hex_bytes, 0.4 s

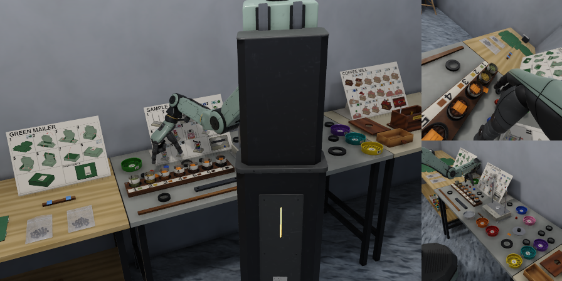R -262 855 1682, 12 99 1, -89 11 -44, 83, tips 19 -13 147, 20 125 148, 8 52 89, -14 48 80. Base. Camera 957, -3 42 91, 100 6 0

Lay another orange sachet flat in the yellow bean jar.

82AA197D96D07F98AD6F17FD8A28177FA756812800800800800800800800800800
